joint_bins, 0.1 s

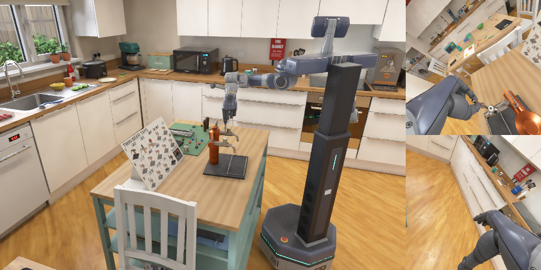R joints 95 24 -43 122 46 -105 -24, 331 -405 255, 0 0 -100, 100 0 0, 96, tips 15 -12 123, 21 106 124, 4 106 125, -13 107 122, -28 104 102. L joints 26 80 78 110 -94 -69 15, 51 586 325, 0 0 -100, 85 -52 0, 0, tips 16 -38 124, 17 -56 126, 7 -45 63, -10 -43 56, -22 -42 51. Torso joints 688. Base. Camera -1194 1183 877, 85 -32 -42, -35 -94 0

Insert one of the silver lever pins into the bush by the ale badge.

128 128 128 128 128 128 128 255 128 128 128 128 128 128 128 128 128 128 128 128 128 128 128 126 126 128 129 129 129 131 0 128 128 128 128 128 128 128 128 128 128 128 128 128 128 128 128 128 128 128
